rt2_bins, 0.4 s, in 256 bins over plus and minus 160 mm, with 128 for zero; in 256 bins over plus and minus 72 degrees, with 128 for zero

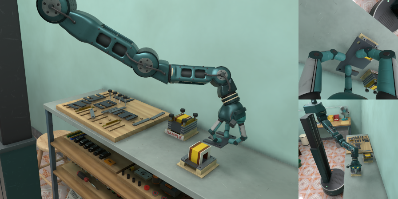R 507 -432 155, 0 3 -100, -12 99 3, 34, tips 0 -17 134, 26 15 137, -26 15 137. Base. Camera -315 -943 665, 61 71 -36, 77 -64 5

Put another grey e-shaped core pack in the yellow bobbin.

0 128 128 96 128 128 128 222 128 128 128 128 128 128 128 128 128 128 128 128
